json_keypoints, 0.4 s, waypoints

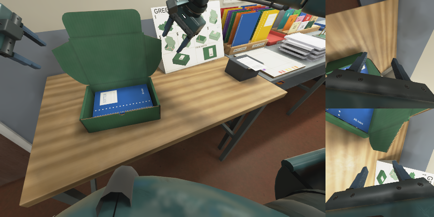R 610 -184 205, 43 29 -85, 68 51 52, 70. L 607 258 207, 49 -22 -85, 81 -24 53, 70. Base. Head -14 46. Camera 107 -20 396, 67 -17 -72, -24 -97 0
{"right": {"points": [558.7, -218.4, 307.2, 579.6, -206.7, 181.3, 641.3, -160.6, 228.1]}, "left": {"points": [548.9, 285.3, 308.5, 643.8, 247.8, 231.0, 570.5, 269.1, 183.2]}, "base": [0.0, 0.0, 0.000], "head": [-0.245, 0.806]}

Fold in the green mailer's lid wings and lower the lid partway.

{"right": {"points": [583.6, -184.6, 316.7, 609.5, -169.5, 192.1, 673.7, -131.5, 242.6]}, "left": {"points": [579.4, 259.3, 319.3, 670.7, 206.8, 246.3, 606.0, 242.7, 195.1]}, "head": [-0.243, 0.803]}
